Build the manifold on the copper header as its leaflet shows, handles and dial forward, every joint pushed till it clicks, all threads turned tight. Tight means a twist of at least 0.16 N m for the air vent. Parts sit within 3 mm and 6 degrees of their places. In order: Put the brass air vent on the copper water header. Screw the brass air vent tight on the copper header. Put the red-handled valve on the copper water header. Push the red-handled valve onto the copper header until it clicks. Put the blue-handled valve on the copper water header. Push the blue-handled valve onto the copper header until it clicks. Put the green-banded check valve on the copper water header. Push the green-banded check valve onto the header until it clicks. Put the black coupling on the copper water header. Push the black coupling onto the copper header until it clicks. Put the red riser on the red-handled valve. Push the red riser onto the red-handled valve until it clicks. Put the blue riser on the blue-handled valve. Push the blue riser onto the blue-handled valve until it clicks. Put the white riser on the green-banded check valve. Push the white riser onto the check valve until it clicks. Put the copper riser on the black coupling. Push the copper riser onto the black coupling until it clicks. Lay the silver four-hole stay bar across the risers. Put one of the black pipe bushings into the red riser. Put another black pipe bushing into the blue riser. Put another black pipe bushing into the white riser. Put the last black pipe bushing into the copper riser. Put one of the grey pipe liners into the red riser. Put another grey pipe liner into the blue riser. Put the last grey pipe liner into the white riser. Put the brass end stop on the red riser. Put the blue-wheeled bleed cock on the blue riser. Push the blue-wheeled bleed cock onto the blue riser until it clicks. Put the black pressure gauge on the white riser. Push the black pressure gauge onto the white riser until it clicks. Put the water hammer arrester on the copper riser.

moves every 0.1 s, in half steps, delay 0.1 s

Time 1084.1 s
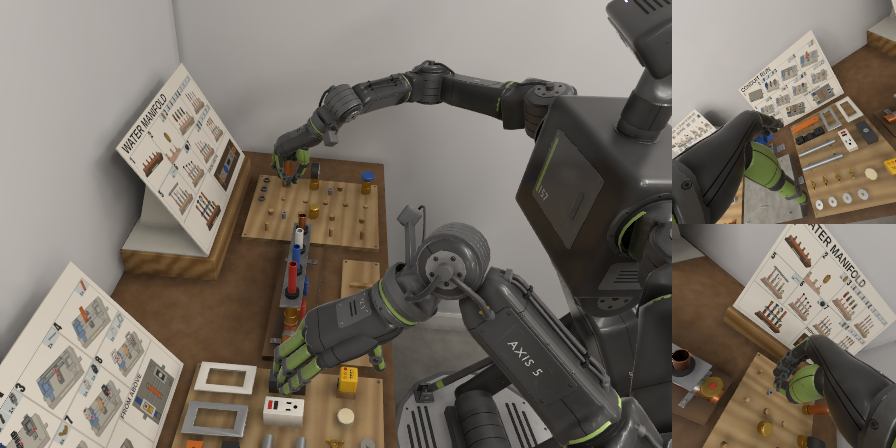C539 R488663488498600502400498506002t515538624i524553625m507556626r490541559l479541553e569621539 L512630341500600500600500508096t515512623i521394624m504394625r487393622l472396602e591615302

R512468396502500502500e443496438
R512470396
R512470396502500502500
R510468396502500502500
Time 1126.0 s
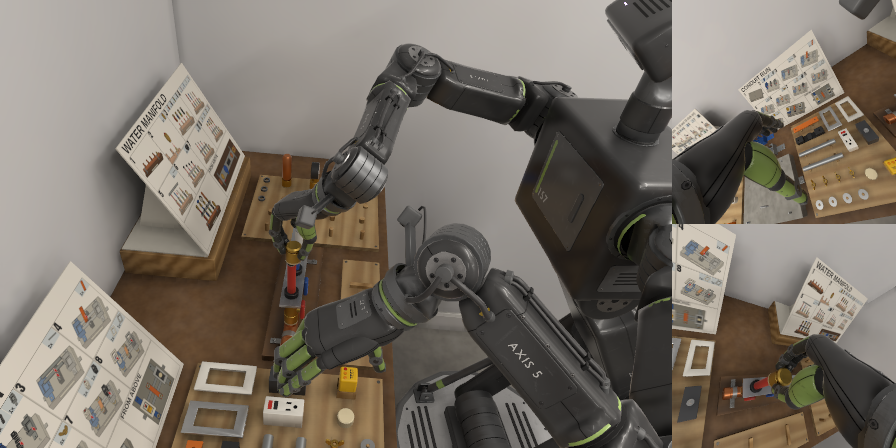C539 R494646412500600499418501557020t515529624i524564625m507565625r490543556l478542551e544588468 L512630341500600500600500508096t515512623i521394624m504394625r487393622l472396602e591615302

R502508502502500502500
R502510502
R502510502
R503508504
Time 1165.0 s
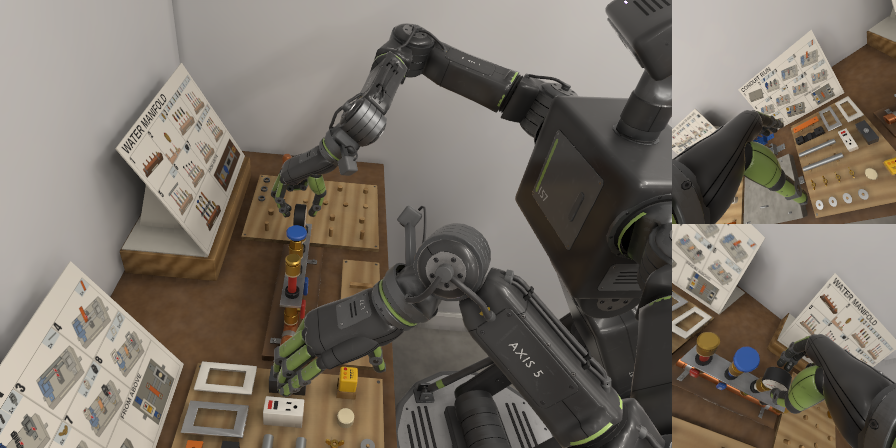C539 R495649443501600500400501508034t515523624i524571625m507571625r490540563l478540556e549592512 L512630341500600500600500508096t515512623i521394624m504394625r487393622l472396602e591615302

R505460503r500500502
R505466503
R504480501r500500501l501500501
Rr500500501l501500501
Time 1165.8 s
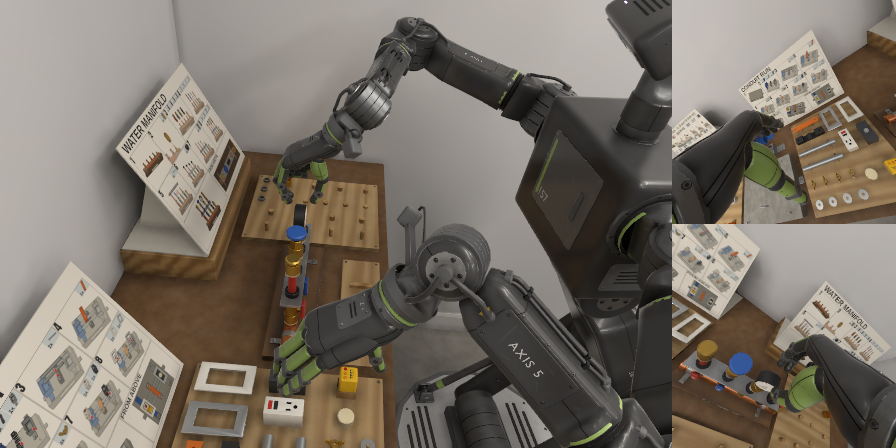C539 R496641443500600500400500508028t515525624i524568625m506568625r490540566l479539559e551589513 L512630341500600500600500508096t515512623i521394624m504394625r487393622l472396602e591615302

Rt500504500i500495500m500495500
Ri500495500m500495500
Rt500504500i500495500m500495500
Rt500504500i500495500m500495500
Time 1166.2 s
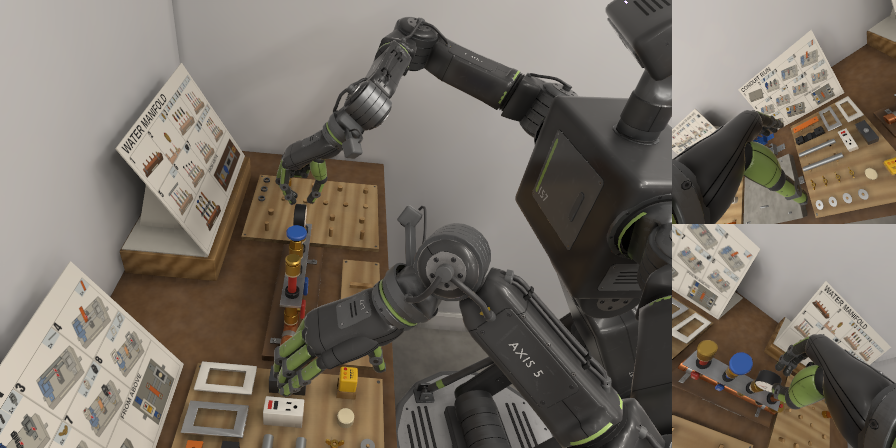C539 R496641443500600500400500508017t515530624i524562625m506562625r490540566l478539559e551589513 L512630341500600500600500508096t515512623i521394624m504394625r487393622l472396602e591615302

Rt500504500i500495500m500495500
Rt500504500i500495500m500495500
Rt500504500i500494500m500495500
Rt500504500i500494500m500495500
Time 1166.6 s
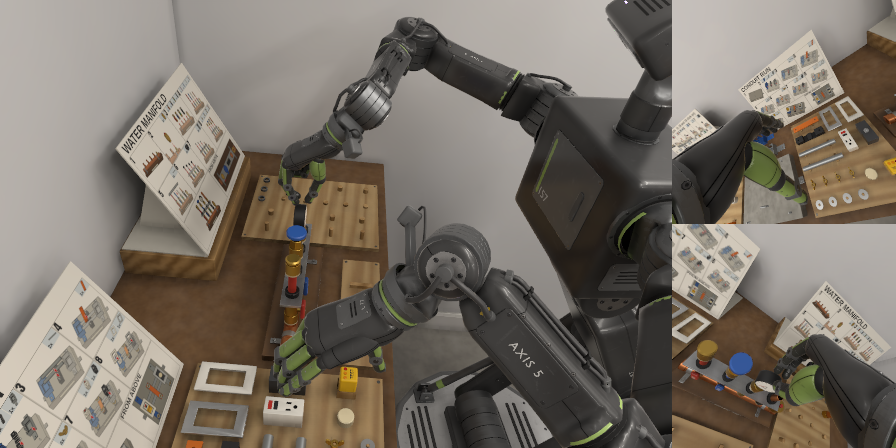C539 R496641443500600500400500508006t515535624i524556626m506556625r490540566l478539559e551589513 L512630341500600500600500508096t515512623i521394624m504394625r487393622l472396602e591615302

Rt500504500m500495500
R502500502t500504500m500497500
R503512504t500504500
R505524503t500503500i500499500
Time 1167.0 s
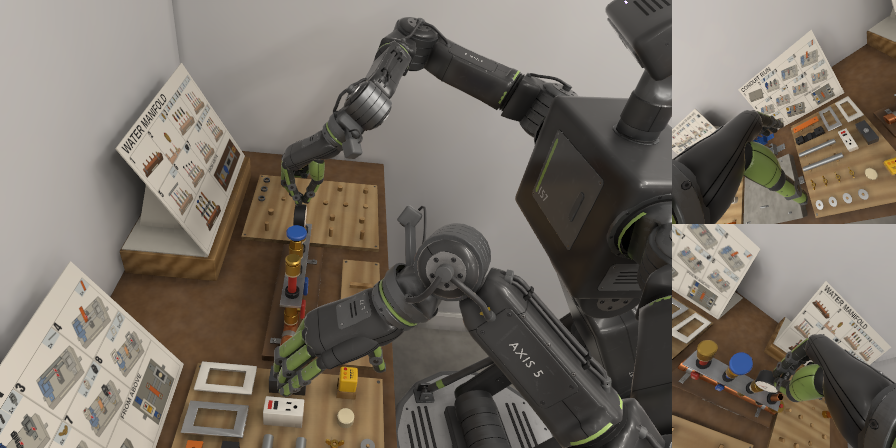C539 R496641443500600500400500508000t515539624i524551626m506551625r490540566l478539559e551589513 L512630341500600500600500508096t515512623i521394624m504394625r487393622l472396602e591615302

R505528503t500505499i499497499m500497499r500500499
R504526501t501511496i498494498m500495497r500500497l501500498e498508498
R505532503t502514495i498492497m499492497
R505536505t501508497i499495498m499496498r500500497l501500497
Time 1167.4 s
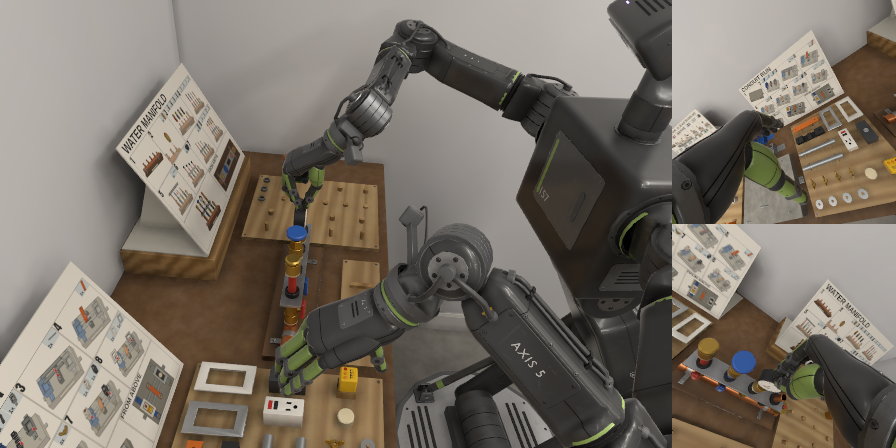C539 R496644443498600499400498508000t515540625i523550626m506549625r490540564l479539558e550590513 L512630341500600500600500508096t515512623i521394624m504394625r487393622l472396602e591615302

R505536505501500496500m500497499r500500497
R503534505r500501498l500501498
R503520505
R505504505
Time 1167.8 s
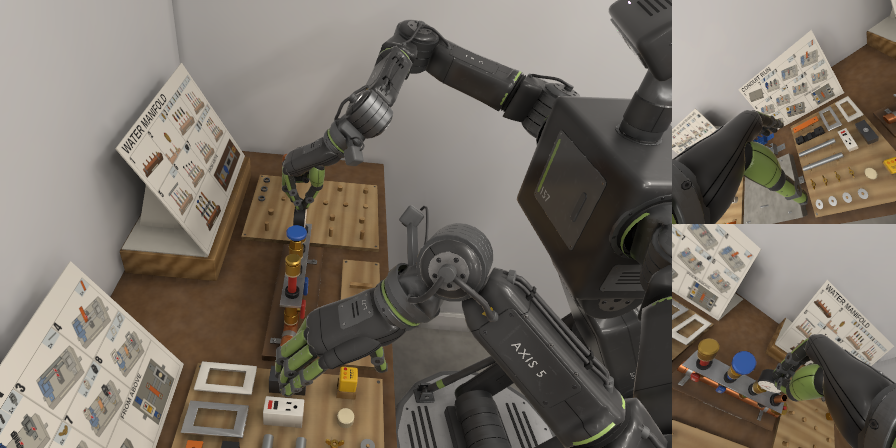C539 R496644443497600498400498508000t514540624i524549625m506548625r490541561l479540555e550591513 L512630341500600500600500508096t515512623i521394624m504394625r487393622l472396602e591615302

R503488504
R503476504
R505476503t501508497i499498499m499498498
Rt501510497i499497499r500500499l500500499
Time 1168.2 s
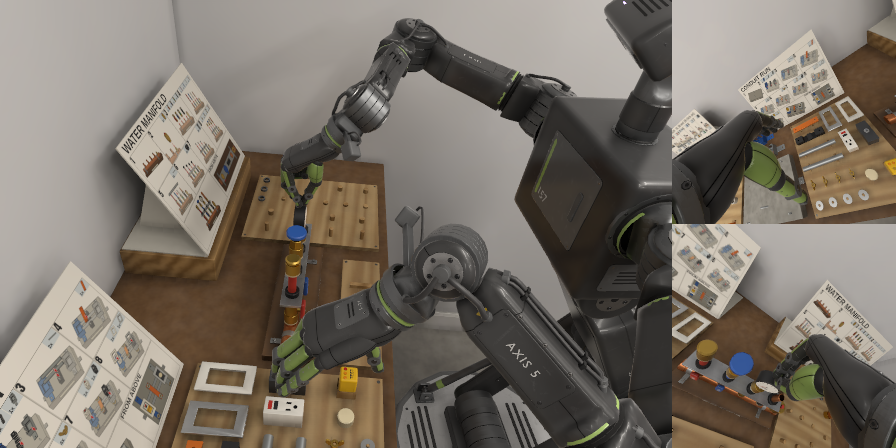C539 R496642443500600499400500508000t515540624i524548625m507549625r490541561l479540555e550589513 L511630341500600500600500508096t515512623i521394624m504394625r487393622l472396602e591615302

Rt501510497m499497498
Rt501511496i498495498m500496498r500501498l500500499
R500498502t501511496m500495498r500501498l500500499
Rt502512495i498494497m500494497r500501498l500500498
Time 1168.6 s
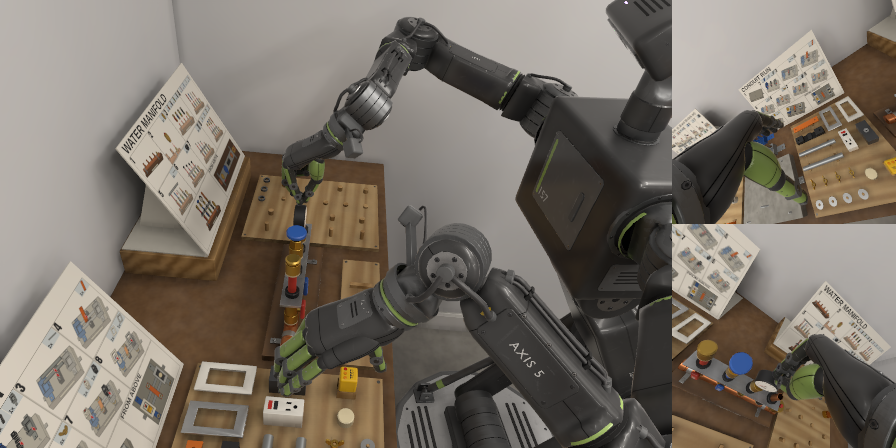C539 R496641443499600499400499508000t515542624i524549625m506549625r490541560l478540554e551589513 L512630341500600500600500508096t515512623i521394624m504394625r487393622l472396602e591615302

Rt501505499i500498499m500498499r500501497l501501498
Rt500502499i500499499m499499499r500501499
R502496502t500502499i500499500m499500500r500500501l501500501
R501484504r500499502l500499502
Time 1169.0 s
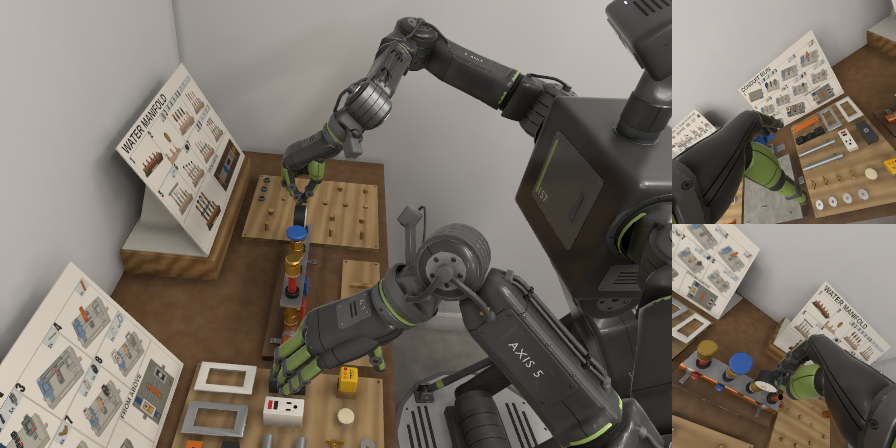C539 R496641443499600499400500508000t515541624i524550625m506550625r490543557l479541552e551589513 L512630341500600500600500508096t515512623i521394624m504394625r487393622l472396602e591615302

R500474510
R498474533t500497500i500504500m500505500r500500502l500500502
R495484558t500487501i502514501m501516501r500498503l500500503e522496540
R492504581t500480500i501521500m500521500r500497504l500500503e532506557
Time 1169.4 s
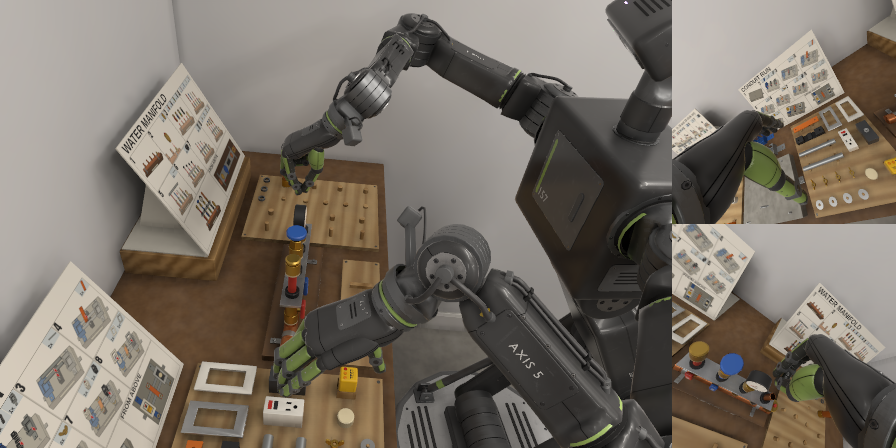C539 R495637448499600500400499508000t515540624i524552626m506553625r490542560l478540555e552588516 L512630341500600500600500508096t515512623i521394624m504394625r487393622l472396602e591615302

R491522598t500483501i500519500m500518500r500498504l500500503e538520566
R490532604t500490500r500500502e542528567
R490530600500498500500r500501502e543528561
R490530600l500499501e544526554
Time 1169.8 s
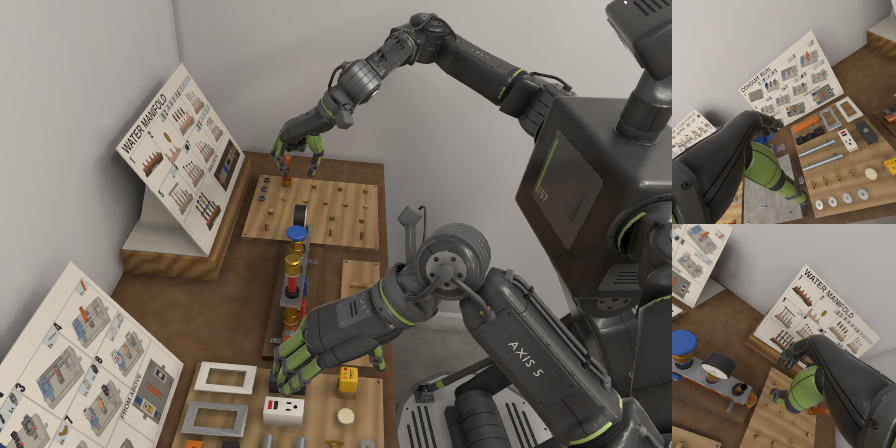C539 R493641469499600499400499507038t515521625i524573626m506574625r490539564l478540558e560591529 L512630341500600500600500508096t515512623i521394624m504394625r487393622l472396602e591615302

R490530600
R488530600
R488530600r500500501l501499501
R490530600
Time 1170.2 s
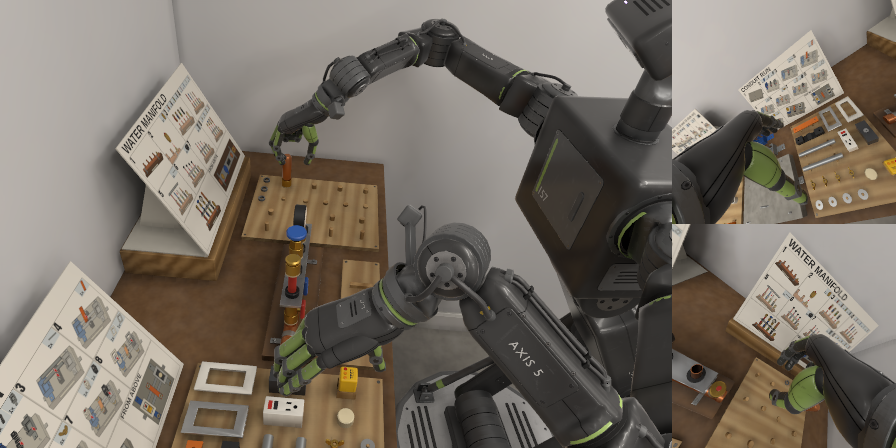C539 R490649491499600500400499507039t515520624i524574626m506574625r490540565l478539559e570597541 L512630341500600500600500508096t515512623i521394624m504394625r487393622l472396602e591615302

R490530600500500502500
R488530600e531514522
R490530600e526510517
R489530598500498500500e523510514
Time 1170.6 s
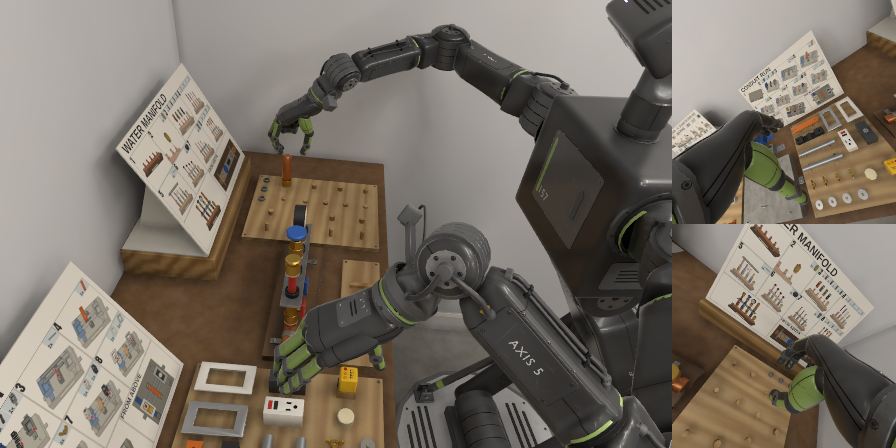C539 R487655511499600500400499507039t515520624i524574626m506574625r490540566l479539560e579601547 L512630341500600500600500508096t515512623i521394624m504394625r487393622l472396602e591615302

R489532598
R487530598
R488530594
R493540577
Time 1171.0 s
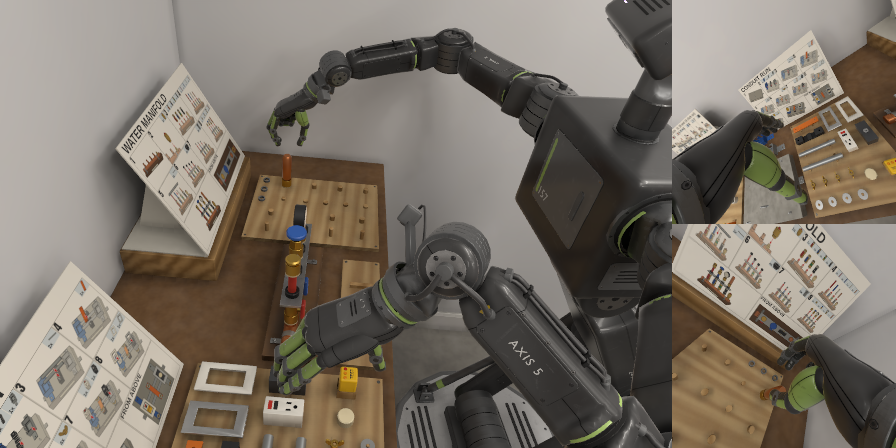C539 R484663535499600500400499506039t515520624i524574626m506574625r490540566l479539560e583604550 L512630341500600500600500508096t515512623i521394624m504394625r487393622l472396602e591615302

R494546552
R498542529
R500530510
R502514500
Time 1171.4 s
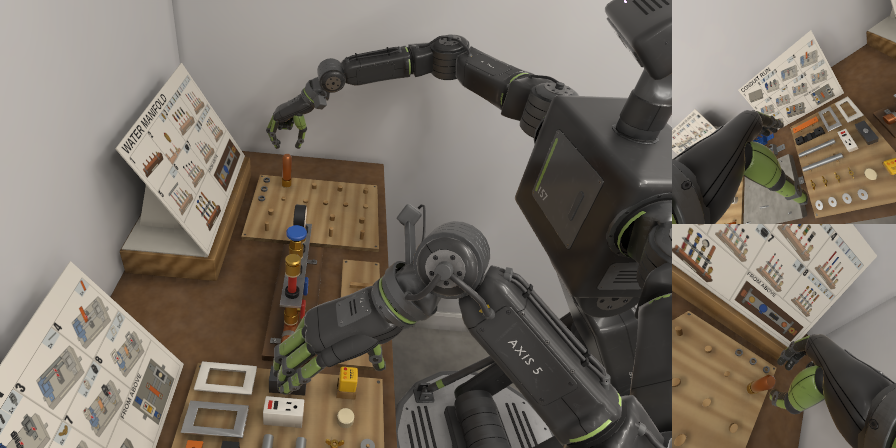C539 R483672546499600500400499506039t515520624i524574626m506574625r490540566l479539560e582608549 L512630342500600500600500508096t515512623i521394624m504394625r487393622l472396602e591615302

hold
hold
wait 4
R501496496
hold
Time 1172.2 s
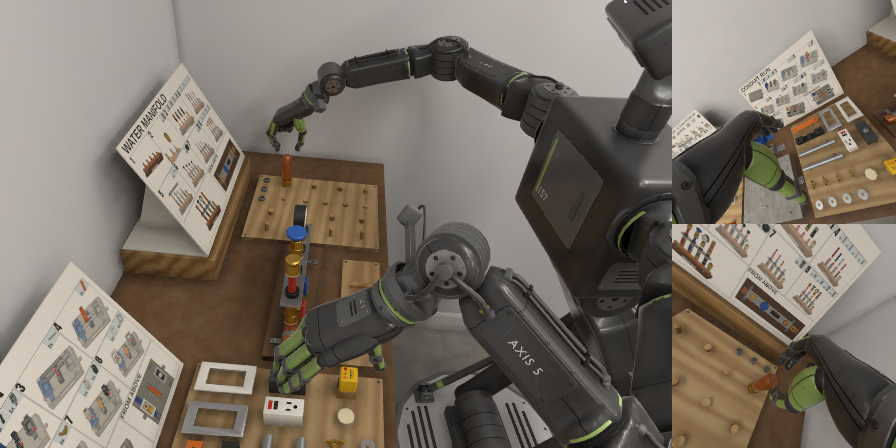C539 R483674546498600501400498506039t515520624i524574626m506574625r490540566l479539560e582608549 L512630342500600500600500508096t515512623i521394624m504394625r487393622l472396602e591615302

hold
hold
R504508497
R504518497
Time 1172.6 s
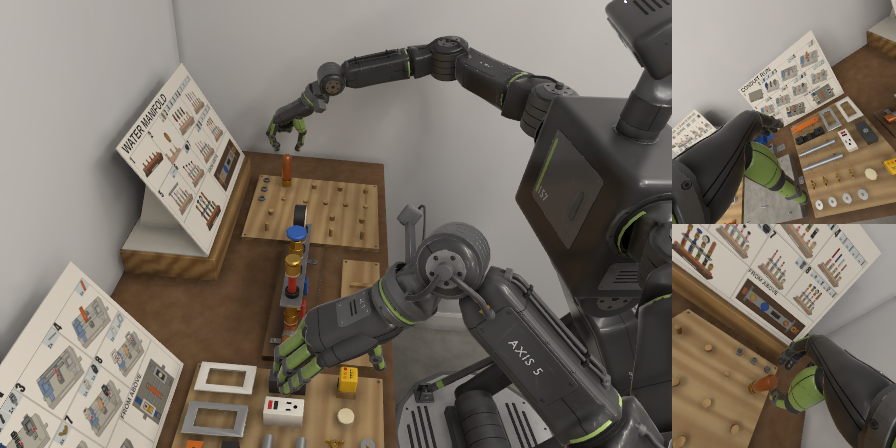C539 R483674546498600501400498506039t515520624i524574626m506574625r490540566l479539560e581608549 L512630342500600500600500508096t515512623i521394624m504394625r487393622l472396602e591615302

R504530499
R502538500e486508493
R502542500e484508491
R502540500
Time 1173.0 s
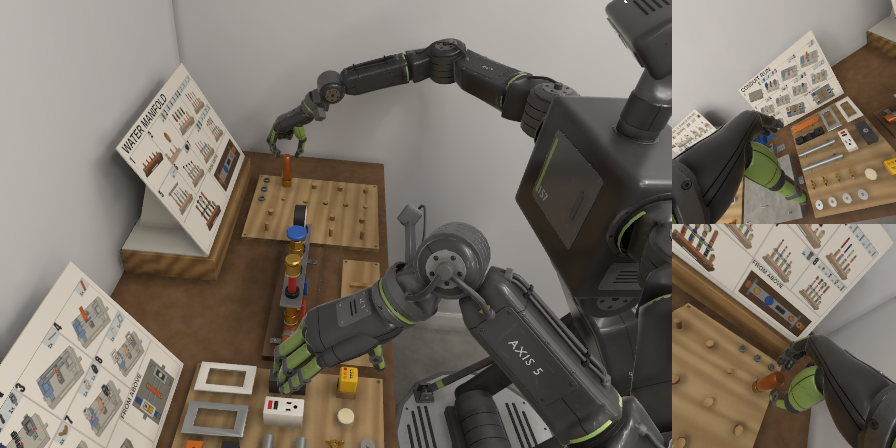C539 R483679546499600501400498506039t515520624i524574626m506574625r490540566l479539560e580610548 L512630342500600500600500508096t515512623i521394624m504394625r487393622l472396602e591615302

R504534497
R502522498
R504510499
hold
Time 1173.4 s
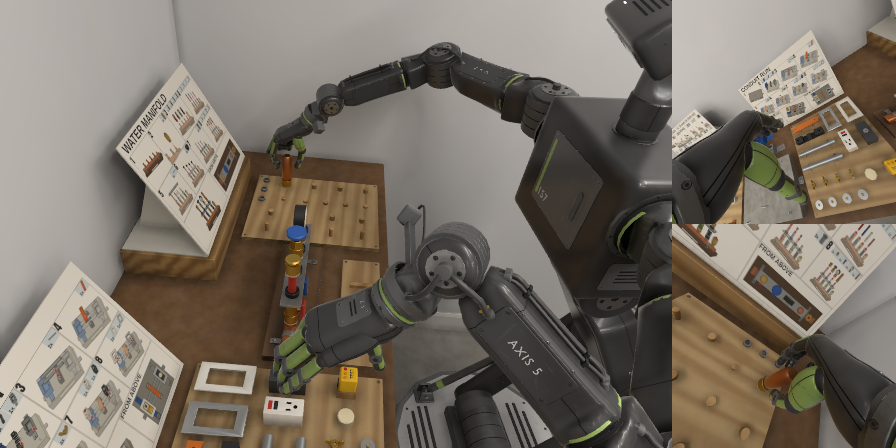C539 R483688545499600501400499506039t515520624i524574626m506574625r490540566l479539560e578612547 L512630342500600500600500508096t515512623i521394624m504394625r487393622l472396602e591615302

R502498500
Rt500505500i499493500m500495500
hold
Rt500505500i500493500m500495500
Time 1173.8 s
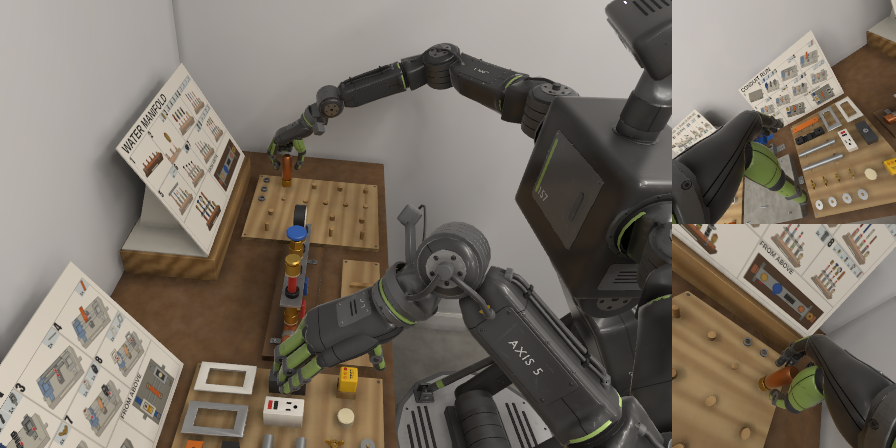C539 R483689546498600501400498506037t515521624i524572626m506573625r490540566l479539560e578613547 L512630342500600500600500508096t515512623i521394624m504394625r487393622l472396602e591615302

Rt500504500i500493500m500495500
Rt500504500i500493500m500495500
Rt500504500i500493499m500495500
Rt500505500i500495499m500495500
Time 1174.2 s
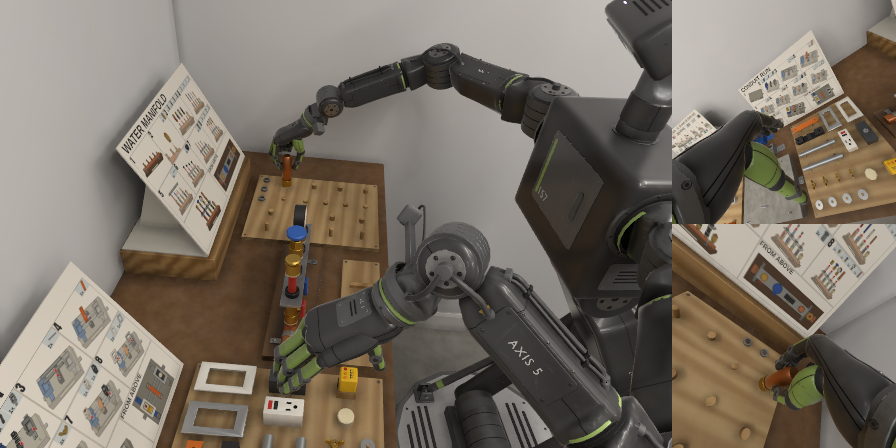C539 R483689546498600501400498506024t515526624i524564626m506567625r490540566l479539560e578613547 L512630342500600500600500508096t515512623i521394624m504394625r487393622l472396602e591615302

Rt500501499i500497499m500499499
Rt501508498i499495499m500497499r500501499l500500499
Rt501515496i498493498m500495498r500500497l500500497
Rt502519495i498491497m500492497l501500497
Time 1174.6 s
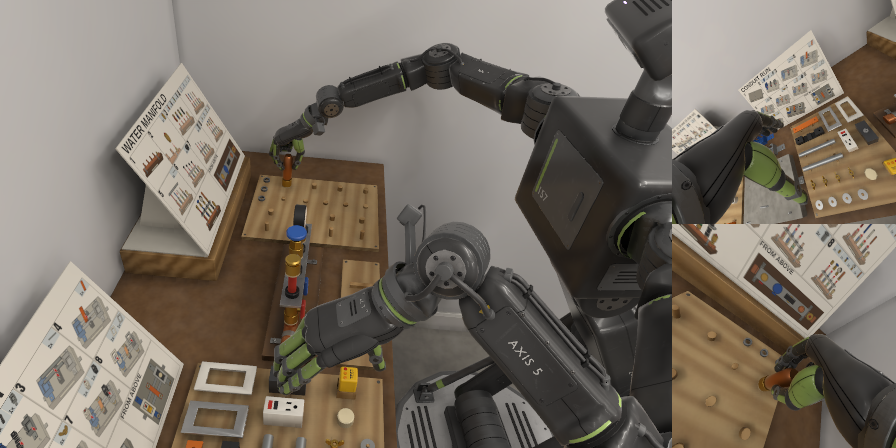C539 R483689546498600501400498506019t515528624i524560626m506564625r490540566l479539559e578613547 L512630342500600500600500508096t515512623i521394624m504394625r487393622l472396602e591615302

Rr500500497
Ri498489497m499491497r500500497l501501497
Rr500500497
Rr500500497l500500498
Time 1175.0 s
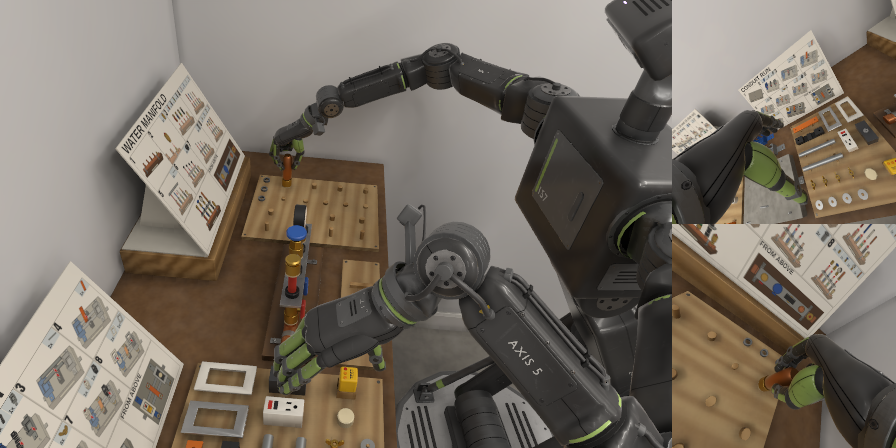C539 R483689546498600501400498506018t515529624i524560626m506563625r491540562l480539555e578613547 L512630342500600500600500508096t515512623i521394624m504394625r487393622l472396602e591615302

R504494499t502518494r500500497l500500498
R504486499
R502476500
R502468500r499501498l500501498
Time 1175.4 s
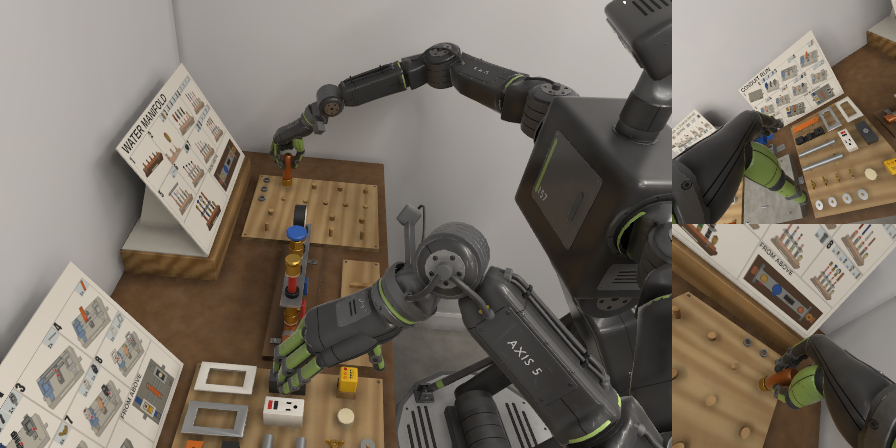C539 R483688546498600501400498506017t515529624i524559626m505563626r491540559l479540553e579612547 L512630342500600500600500508096t515512623i521394624m504394625r487393622l472396602e591615302

R502462498
R504452487
R506440470r500502499l500501499
R511438443
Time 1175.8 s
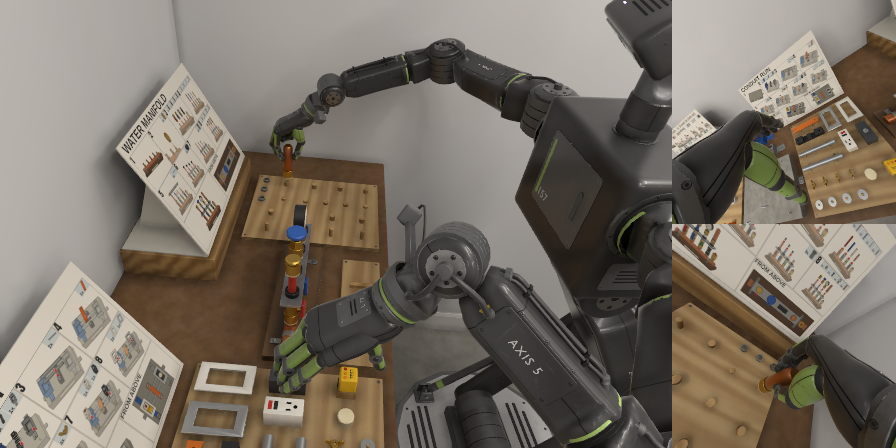C539 R483681545498600501400498506017t515529624i524559626m505563626r490541557l479541551e580610548 L512630342500600500600500508096t515512623i521394624m504394625r487393622l472396602e591615302

R516442417
R518448405e500480498
R517448401e491476494
R518448398
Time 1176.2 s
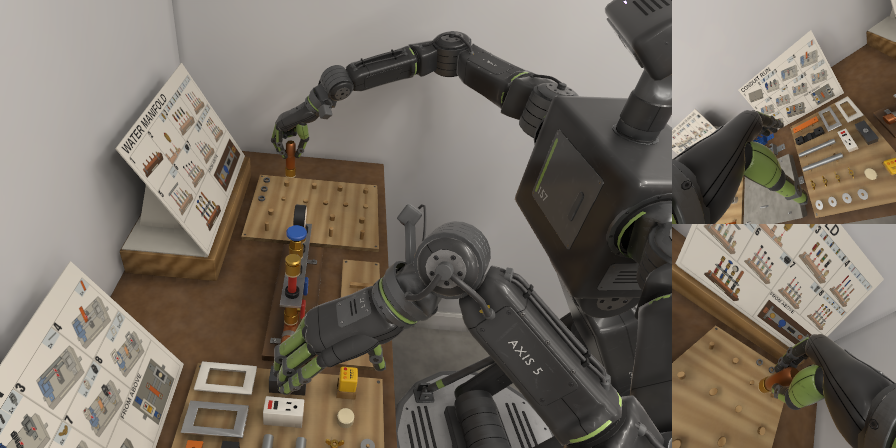C539 R486668526498600500400498506017t515529624i524559626m505563626r490542556l478541551e582606550 L512630342500600500600500508096t515512623i521394624m504394625r487393622l472396602e591615302

R519452400
R519452400500498500500
R517450401t501517495m501491496r500501499
R518450398e459474469
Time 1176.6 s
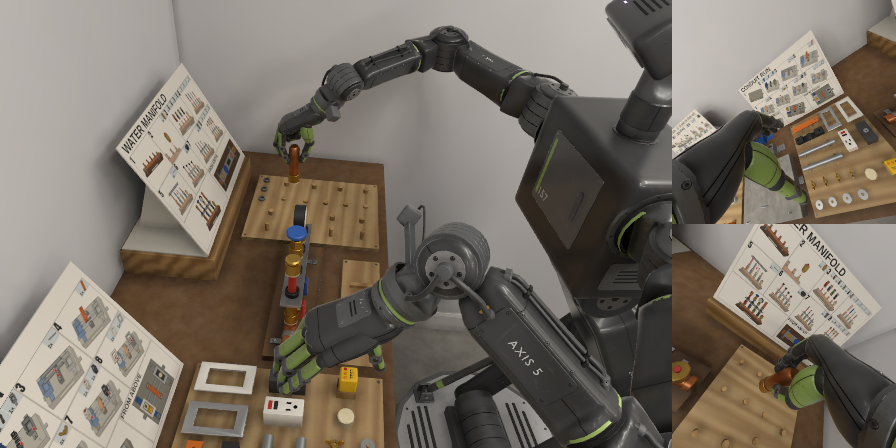C539 R489657504498600500400498505017t515529624i524559626m505563626r490542556l478541551e578602547 L512630341500600500600500508096t515512623i521394624m504394625r487393622l472396602e591615302

R519450400
R517450403
R517450401
R517452403e451470447
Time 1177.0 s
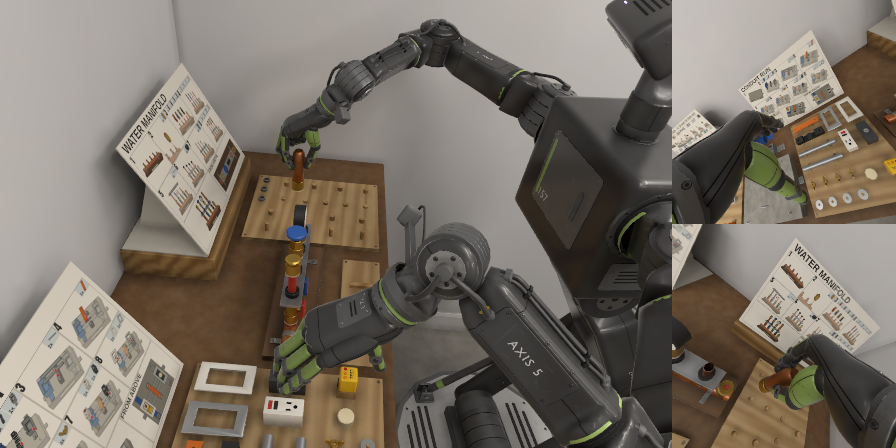C539 R493647482498600500400498505017t515529624i524559626m507563626r490543556l478541551e570597540 L512630341500600500600500508096t515512623i521394624m504394625r487393622l472396602e591615302

R518454405e454464444
R517470413
R514490428
R510512457
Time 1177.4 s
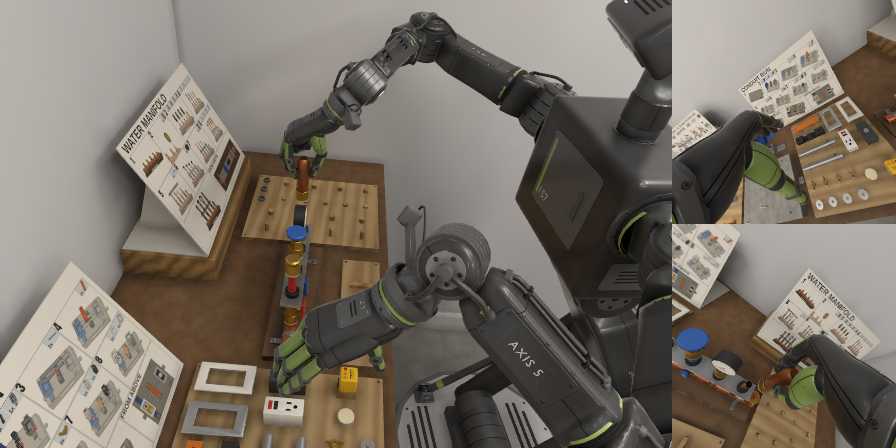C539 R496640462499600500400499505017t515529624i524559626m507563626r490543556l478541551e560590529 L512630341500600500600500508096t515512623i521394624m504394625r487393622l472396602e591615302

R505522485
R502518500
hold
hold
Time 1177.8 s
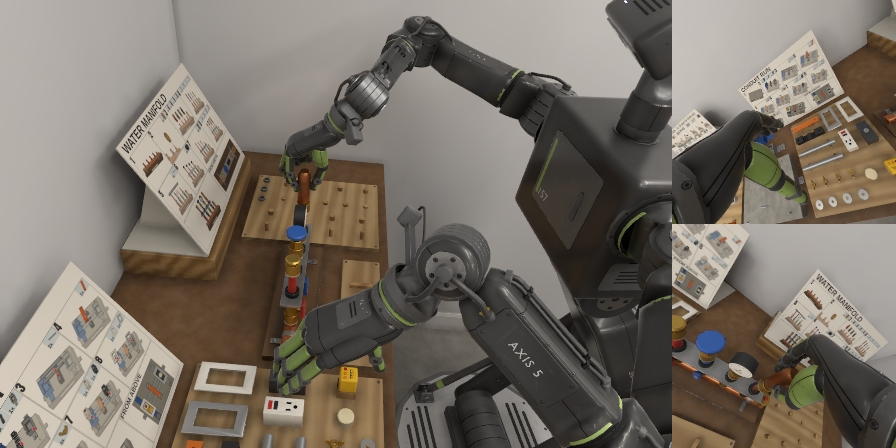C539 R496643458499600500400499505017t515529624i524559626m507563626r490543556l478541551e557591525 L512630341500600500600500508096t515512623i521394624m504394625r487393622l472396602e591615302

hold
hold
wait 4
R503498505
hold
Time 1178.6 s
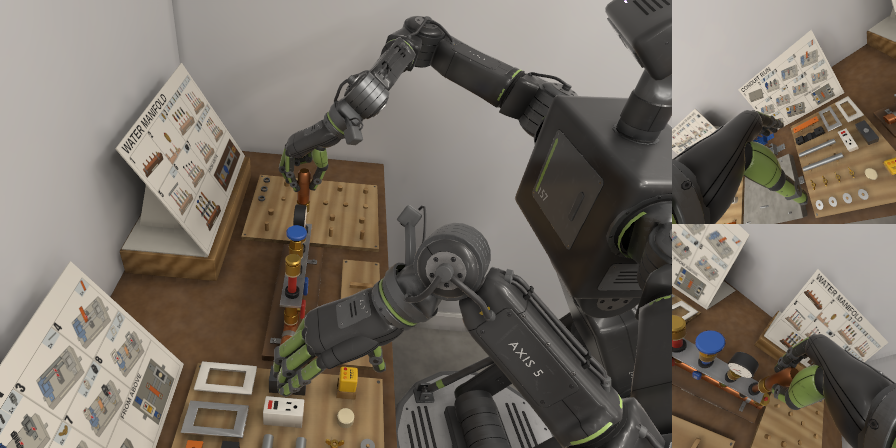C539 R496643458499600500400499505017t515529624i524559626m507563626r490543556l478541551e557592525 L512630341500600500600500508096t515512623i521394624m504394625r487393622l472396602e591615301

hold
Rt503517495m499491496
hold
hold
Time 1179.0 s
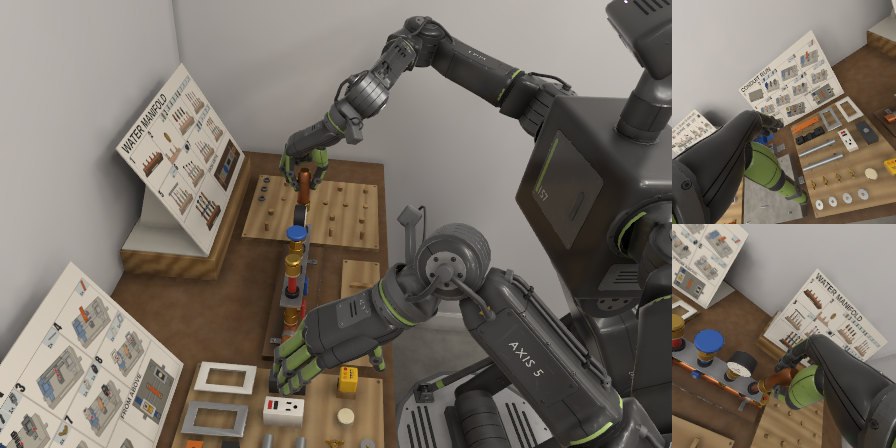C539 R496643458499600500400499505017t515529624i524559626m507563626r490543556l478541551e557592526 L512630341500600500600500508096t515512623i521394624m504394625r487393622l472396602e591615301

R502502500498500500500
R502506500494500499500
R502508502
R502508502
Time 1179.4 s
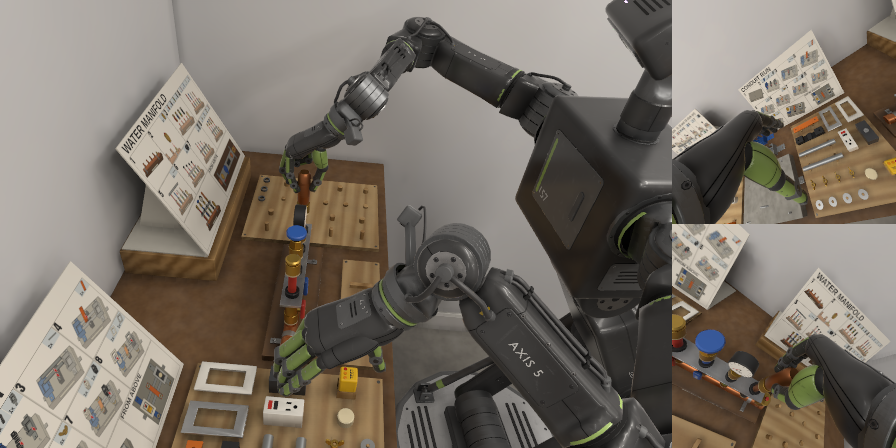C539 R496644458499600498400499505017t516529624i524559626m506563625r490543556l478541551e557592526 L512630341500600500600500508096t515512623i521394624m504394625r487393622l472396602e591615302

R502508502
R504508501
R504510501
R502508502
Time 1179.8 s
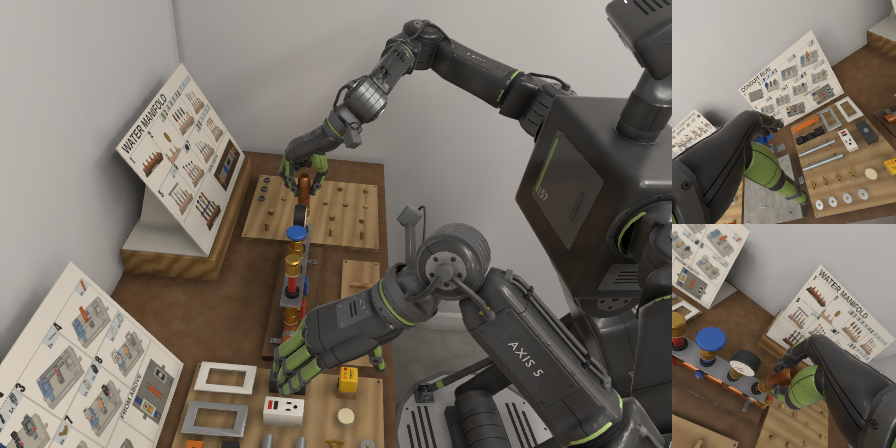C539 R497647458499600497400499505017t516529624i524559626m506563625r490543556l478541551e557594526 L512630341500600500600500508096t515512623i521394624m504394625r487393622l472396602e591615302

hold
hold
hold
R502504502t501521493i498488495m500490495r499500500
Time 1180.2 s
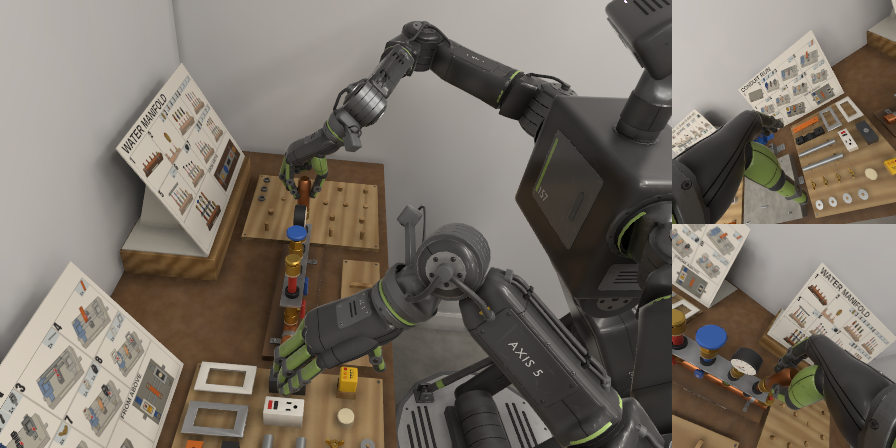C539 R496648458499600497400499505017t516529624i524559626m506563625r490543556l478541551e557594527 L512630341500600500600500508096t515512623i521394624m504394625r487393622l472396602e591615302

R503512504t502529489i497484493m499486493
R503516504t503531488i497484493
R503514504e497504496
R502514502m500486493e497504496
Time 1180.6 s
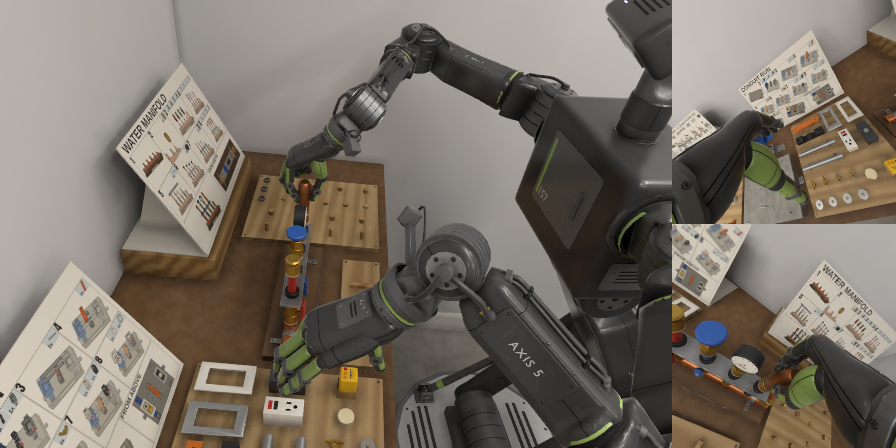C539 R497651458499600497400500505016t515530624i524558625m505563625r489543556l478541551e557596527 L512630341500600500600500508096t515512623i521394624m504394625r487393622l472396602e591615301

R502514502e497504496
R502514502
R505518503
R505522505
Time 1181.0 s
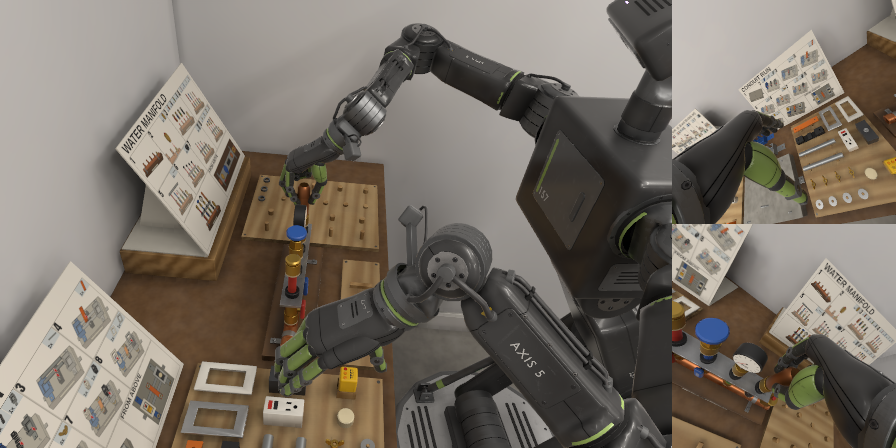C539 R496653458498600497400499505015t515530624i524558625m505563625r489543556l478541551e557596527 L512630341500600500600500508096t515512623i521394624m504394625r487393622l472396602e591615302

R503524505
hold
hold
R505512505
R505504505
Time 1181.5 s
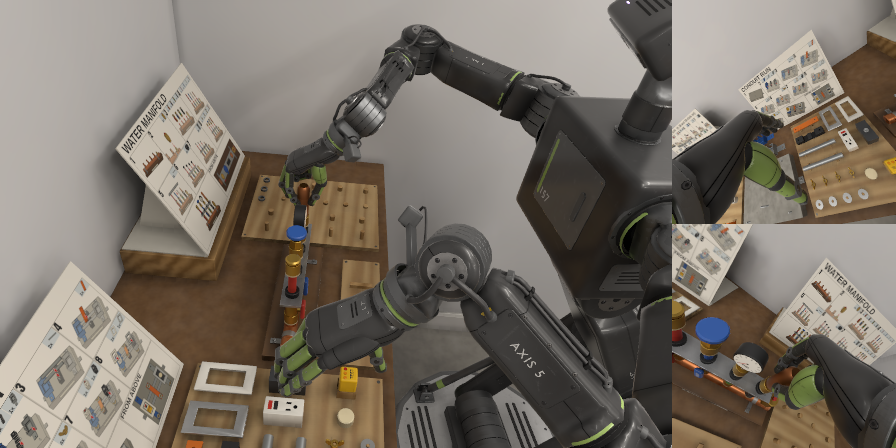C539 R496653458498600497400498505015t516530624i524557625m505563624r489543556l478541551e557597526 L512630341500600500600500508096t515512623i521394624m504394625r487393622l472396602e591615302

R503496505
R503490505
R503490504
hold
